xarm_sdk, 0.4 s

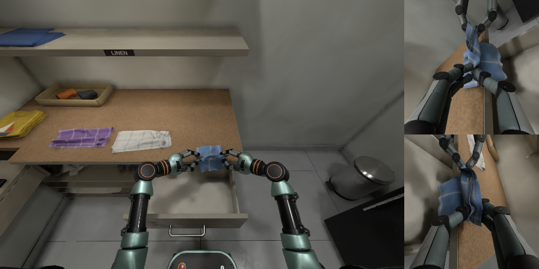R 518 -93 851, 56 72 -40, 62 -4 78, 0, tips 0 -5 146, 12 4 147, -12 4 147. L 514 21 850, 52 -77 -36, -62 -5 -78, 0, tips 0 11 146, 12 -4 147, -12 -5 147. Base. Head 0 48. Camera 131 0 1434, 67 0 -74, 0 -100 0
right.set_servo_cartesian([517.6, -92.8, 851.3, 117.3, -28.0, 128.8])
right.set_gripper_position(0)
right.move_thumb(0.0, -5.2, 145.8)
right.move_index(11.5, 4.0, 146.7)
right.move_middle(-11.5, 4.4, 147.4)
left.set_servo_cartesian([513.6, 21.0, 850.0, -114.9, -30.3, -132.9])
left.set_gripper_position(0)
left.move_thumb(0.0, 11.4, 146.4)
left.move_index(11.5, -4.4, 147.2)
left.move_middle(-11.5, -4.8, 147.3)
base.move(0.0, 0.0, 0.0)
head.move(0.0, 48.0)

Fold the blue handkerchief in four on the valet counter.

right.set_servo_cartesian([507.2, -93.7, 835.4, 115.8, -26.2, 131.3])
right.set_gripper_position(3)
right.move_thumb(0.0, 21.0, 129.5)
right.move_index(11.5, -16.1, 135.7)
right.move_middle(-11.5, -17.6, 135.3)
left.set_servo_cartesian([502.0, 21.0, 834.3, -114.0, -28.2, -134.7])
left.set_gripper_position(4)
left.move_thumb(0.0, -17.0, 129.8)
left.move_index(11.5, 17.5, 135.4)
left.move_middle(-11.5, 17.0, 135.4)
base.move(-0.1, -0.3, 0.0)
